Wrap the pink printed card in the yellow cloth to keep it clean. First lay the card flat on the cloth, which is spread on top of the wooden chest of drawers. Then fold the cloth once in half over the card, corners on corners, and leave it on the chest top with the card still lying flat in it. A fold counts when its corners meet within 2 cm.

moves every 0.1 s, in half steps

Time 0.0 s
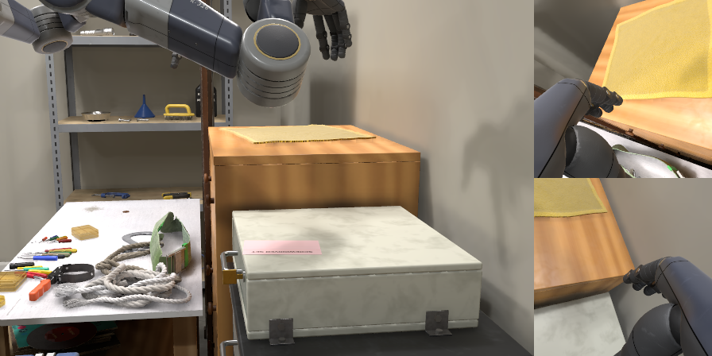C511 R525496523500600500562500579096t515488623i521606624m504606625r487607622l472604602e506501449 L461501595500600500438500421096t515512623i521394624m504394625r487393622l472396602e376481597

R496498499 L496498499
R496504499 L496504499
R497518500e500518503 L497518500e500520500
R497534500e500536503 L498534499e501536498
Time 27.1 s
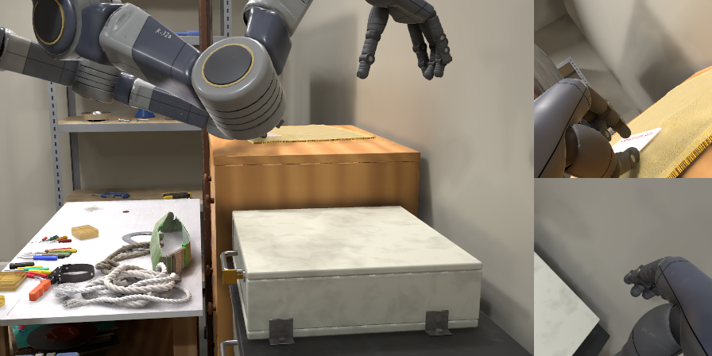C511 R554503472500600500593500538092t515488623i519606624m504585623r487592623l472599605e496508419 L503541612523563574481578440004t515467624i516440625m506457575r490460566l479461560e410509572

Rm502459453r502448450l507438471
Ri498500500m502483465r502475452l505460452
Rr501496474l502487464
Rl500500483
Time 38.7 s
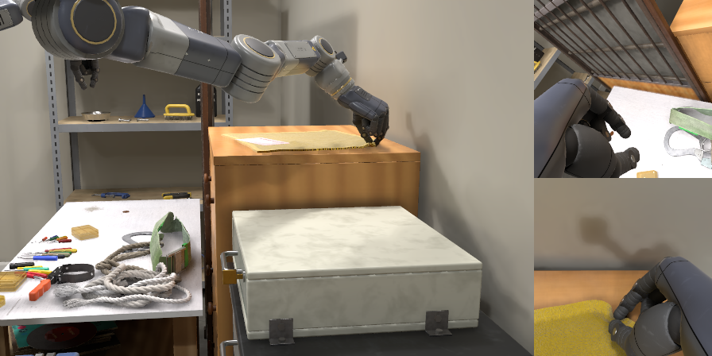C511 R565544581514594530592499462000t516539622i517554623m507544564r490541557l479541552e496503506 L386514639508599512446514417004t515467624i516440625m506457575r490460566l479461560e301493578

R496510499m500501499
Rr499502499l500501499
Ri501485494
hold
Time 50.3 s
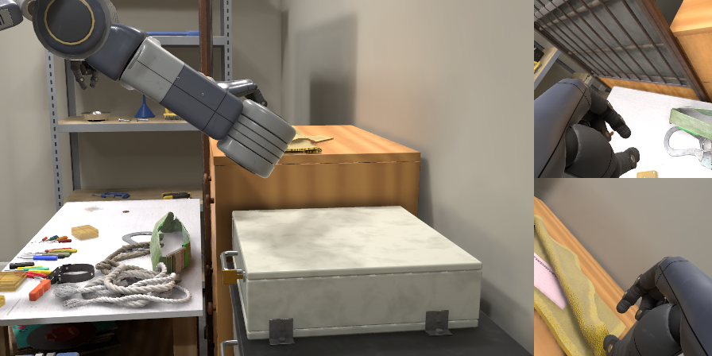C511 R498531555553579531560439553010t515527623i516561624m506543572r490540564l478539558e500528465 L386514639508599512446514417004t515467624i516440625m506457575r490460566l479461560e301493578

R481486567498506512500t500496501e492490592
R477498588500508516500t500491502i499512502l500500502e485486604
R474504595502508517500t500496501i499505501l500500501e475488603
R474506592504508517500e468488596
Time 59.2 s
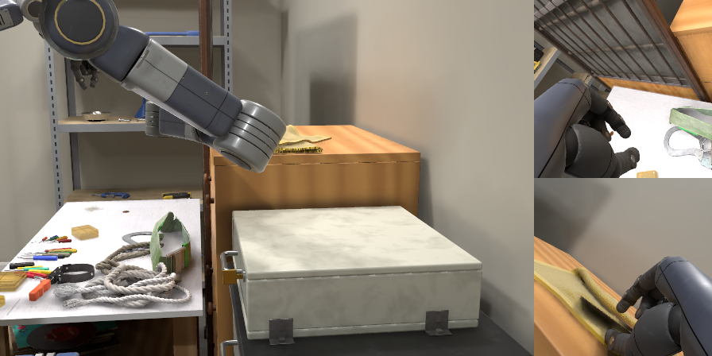C511 R490540583552565555544424547011t515529624i515565626m506544574r490540566l479539560e497529478 L386514639508599512446514417004t515467624i516440625m506457575r490460566l479461560e301493578

hold
hold
hold
R504498501t500499500
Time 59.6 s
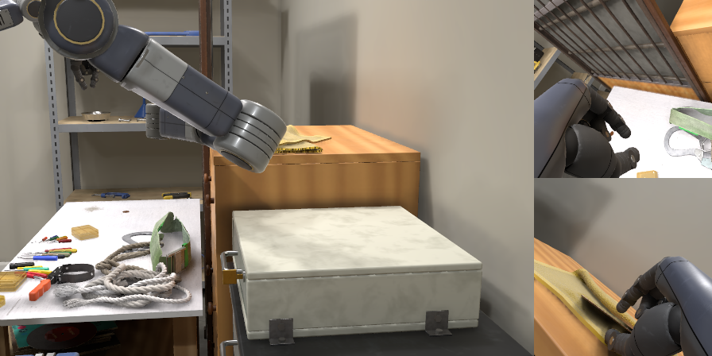C511 R489540583552564556544423547011t515529624i515565626m506544574r490540566l479539560e498529477 L386514639508599512446514417004t515467624i516440625m506457575r490460566l479461560e301493578

R508498506
R512498510
R514500514
R514500514
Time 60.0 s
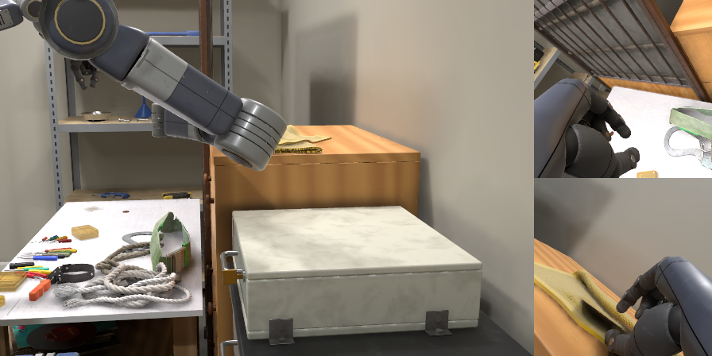C511 R492540586552564556544423547011t515528624i515565626m506544574r490540566l479539560e498529478 L386514639508599512446514417004t515467624i516440625m506457575r490460566l479461560e301493578

R515498513
R512498510
R508500506
R503500503
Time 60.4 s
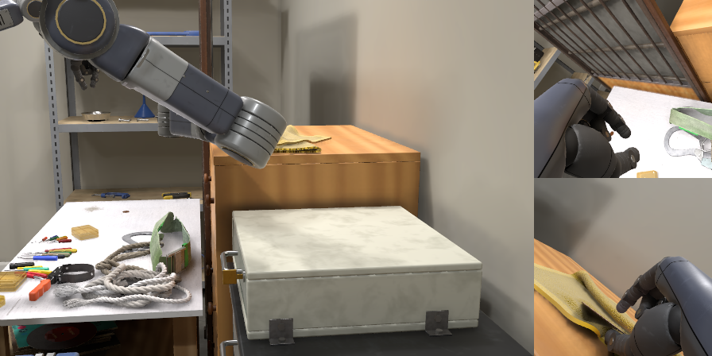C511 R494540589552564556544424547011t515528624i515565626m506544574r490540566l479539560e498528480 L386514639508599512446514417004t515467624i516440625m506457575r490460566l479461560e301493578

hold
hold
Rt500504500i500495500
Rt500505500i500494500
Rt500505500i501494500
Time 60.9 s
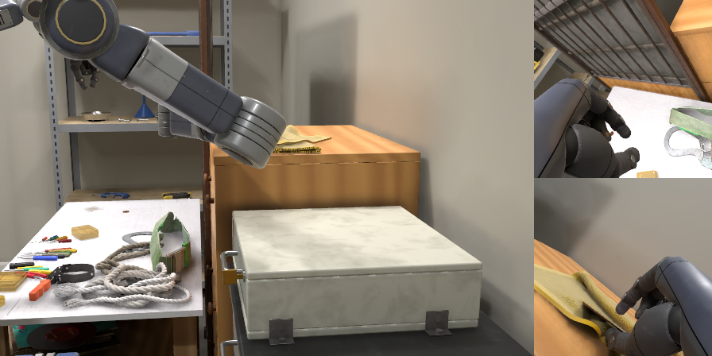C511 R494540589552564556544423547006t515531624i515562626m506544574r490540566l479539560e498528480 L386514639508599512446514417004t515467624i516440625m506457575r490460566l479461560e301493578

Rt500505500i501494500
Rt500504500i501494500
Rt500505500i501494500
Rt500505500i501494499
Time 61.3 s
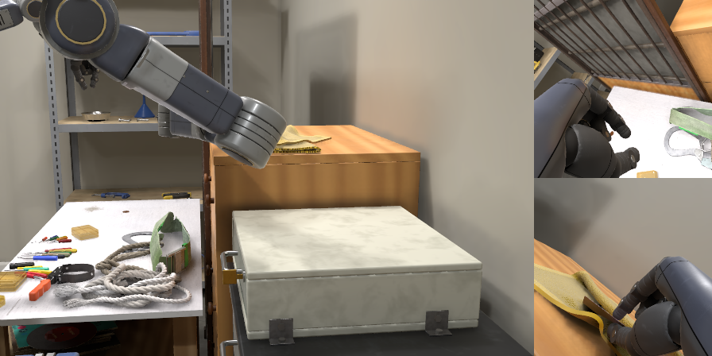C511 R494540589552564556544423547000t515536624i516555626m506544574r490540566l479539560e498528480 L386514639508599512446514417004t515467624i516440625m506457575r490460566l479461560e301493578

Rt500505500i501494499
Ri500498500
Rt500506498i500493498m500500499r500500499l500500499
Rt501512495i502487495m500500497r500500497l500500497
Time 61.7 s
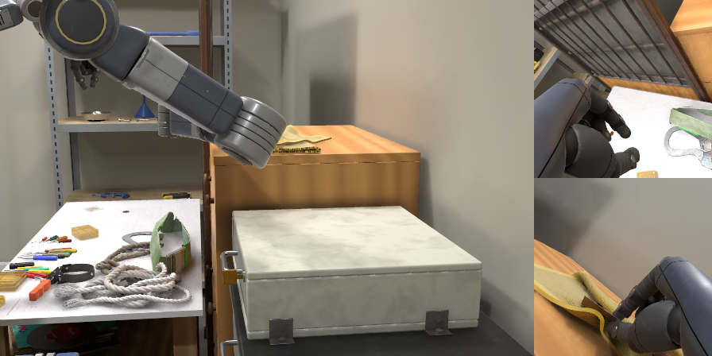C511 R494540589552564556544423547000t515539625i517552626m506544574r490540566l479539560e498528480 L386514639508599512446514417004t515467624i516440625m506457575r490460566l479461560e301493578

Rt501517494i503483493
Rm500500497r500500497l501500497
Rm500500497r500500497l501501498
Rm500500497r500500497l501501498
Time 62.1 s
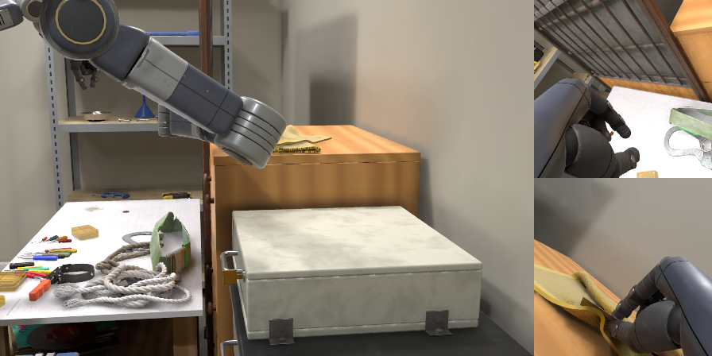C511 R494540589553564556544423547000t516540625i518551625m506544570r490540562l479540556e498528480 L386514639508599512446514417004t515467624i516440625m506457575r490460566l479461560e301493578

Rm500500497r500500497l500500498
R498500499
Rm500500497r500501497l500500498
hold
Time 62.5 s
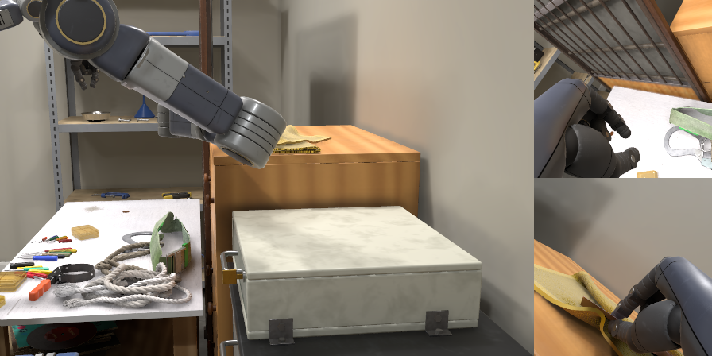C511 R494540589553564556544423547000t516540625i518551626m506544567r490540559l479540554e498528480 L386514639508599512446514417004t515467624i516440625m506457575r490460566l479461560e301493578

Rm500500497l500501498
Rm500501497r499501498
R498500496
R497498495
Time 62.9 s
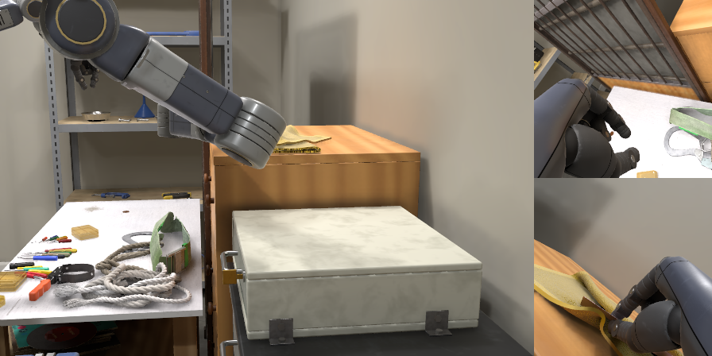C511 R494540589552564556544423547000t516540625i518551626m506545563r490542556l478541552e498528480 L386514639508599512446514417004t515467624i516440625m506457575r490460566l479461560e301493578

R492494491r500501499l500501499e503494503
R487490487
R486488486
R486488486
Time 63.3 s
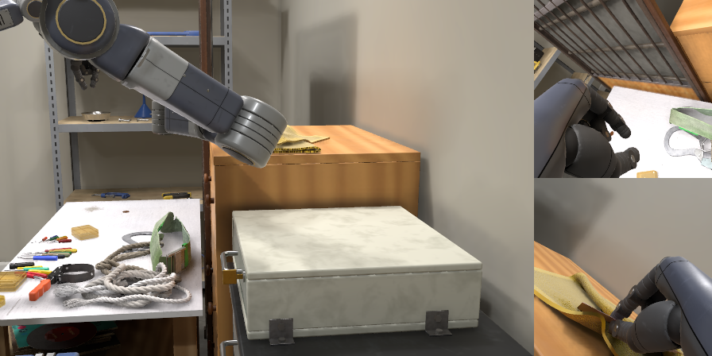C511 R492539587552564556544423547000t515540625i518550625m506545563r490543556l478542551e498528480 L386514639508599512446514417004t515467624i516440625m506457575r490460566l479461560e301493578

R487488487
R487488487
R487490487
R490492490
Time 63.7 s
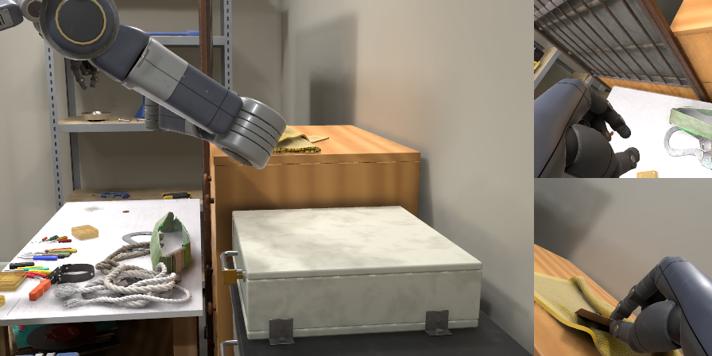C511 R489536584552564556544423547000t514540625i518550625m506545563r490543556l478542551e498528480 L386514639508599512446514417004t515467624i516440625m506457575r490460566l479461560e301493578

R494494492
hold
hold
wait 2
R497496497
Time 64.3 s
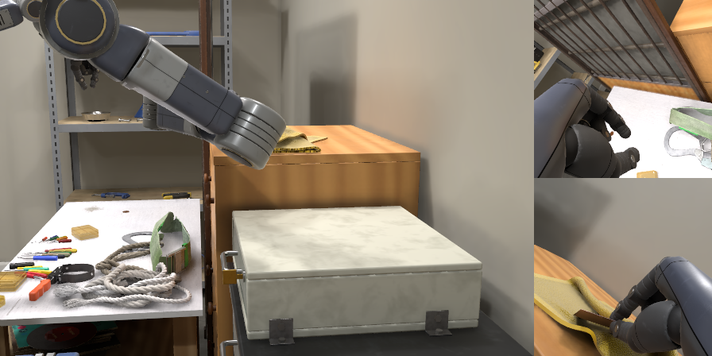C511 R488536584552564556544423547000t513540625i518549625m506545563r490543556l478542551e498528480 L386514639508599512446514417004t515467624i516440625m506457575r490460566l479461560e301493578

R493494496
R487490497
R484486497
R480486499e498494519
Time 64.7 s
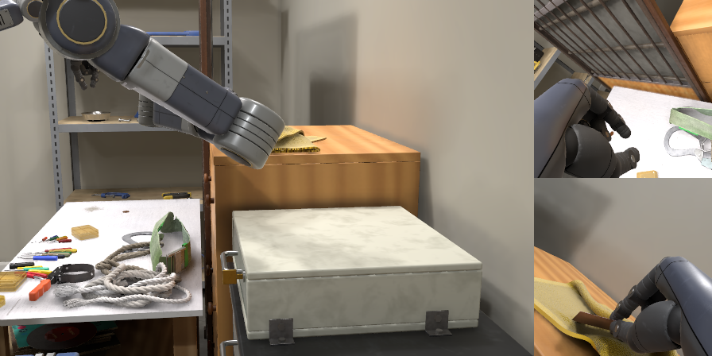C511 R485534584552564556544423547000t513540625i518549625m506545563r490543556l478542551e497528481 L386514639508599512446514417004t515467624i516440625m506457575r490460566l479461560e301493578

R476490504e494494523
R474492507e490498525
R472494508e488502527
R473496511e487502528
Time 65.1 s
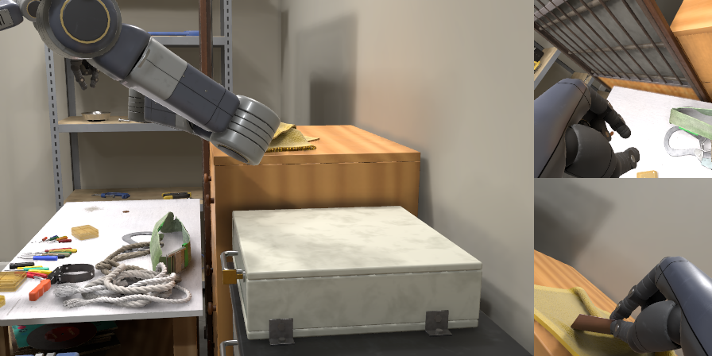C511 R480532586552564556544423547000t513541624i518549625m506545563r490543556l478542551e495528487 L386514639508599512446514417004t515467624i516440625m506457575r490460566l479461560e301493578

R473496511e487500528
R473496511e487500528
R474496510e486500527
R479496506
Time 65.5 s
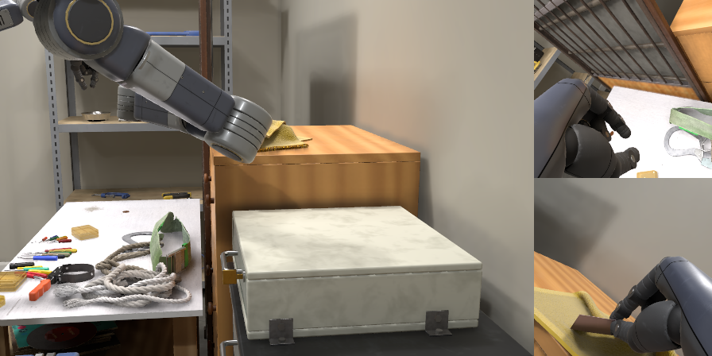C511 R474532589552564556544424547000t513541624i518549625m506545563r490543556l478542551e492528493 L386514639508599512446514417004t515467624i516440625m506457575r490460566l479461560e301493578

R485496503
hold
R498498499
Rt504514495
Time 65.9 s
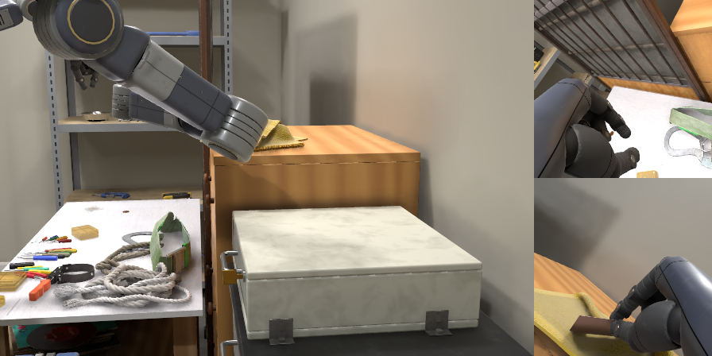C511 R472531590552564556544423547000t513541624i518549625m506545563r490543556l478542551e491528495 L386514639508599512446514417004t515467624i516440625m506457575r490460566l479461560e301493578

hold
hold
hold
hold
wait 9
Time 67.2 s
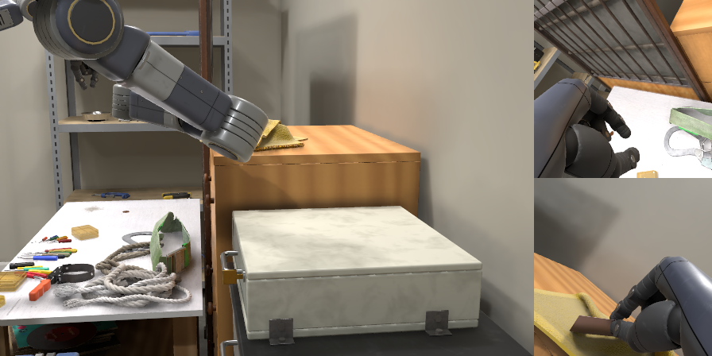C511 R472531590552564556544423547000t513541624i518549625m506545563r490543556l478542551e491528495 L386514639508599512446514417004t515467624i516440625m506457575r490460566l479461560e301493578

R502498494502498501500 L507498495
R504500493503496503500 L518500494500502500500
R509502489503492503500 L532500493500504500500
R511502486505488504500 L544502490500506500500
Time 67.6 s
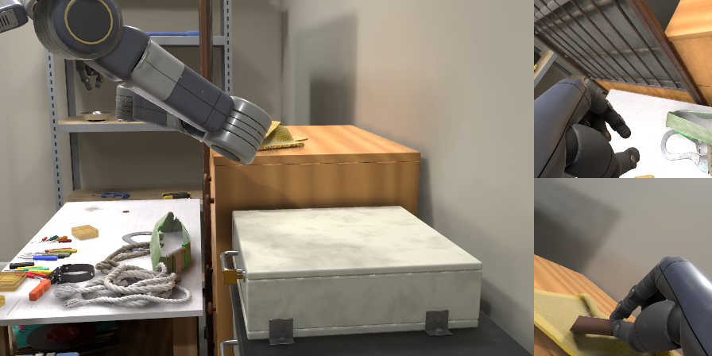C511 R473532589549564559543423548000t513541624i518549625m506545563r490543556l478542551e492528492 L391514638508599511445514418004t515467624i516440625m506457575r490460566l479461560e303493580

R513502485507488504500 L559504489500508500500
R514502483507488504500 L571504486500510500500e539492535
R513502485506486502500 L584506486500510500500e554488542
R513502485505486504500 L594506484500512500500e564490545
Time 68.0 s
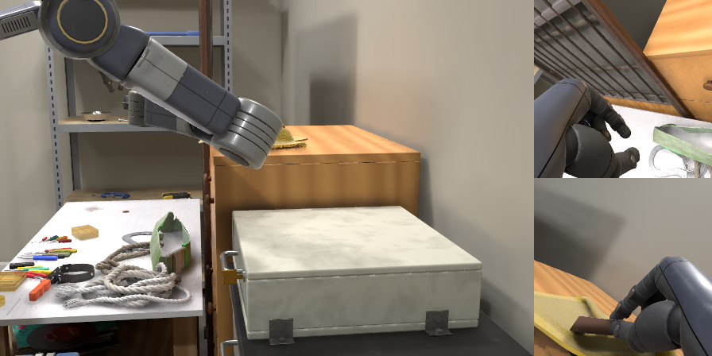C511 R475532587541562567540422548000t513541624i519549625m506545563r490543556l478542551e496529482 L408516636509599510438513422004t515467624i516440625m506457575r490460566l479461560e312491588

R513500485506486505500 L600506482498514499500e573494544
R513500485506486505500 L603506481500512497500e576496539
R513502485506486502500 L605506483500512497500e582498536
R513502485506486502500 L603508481500514500500e586498531
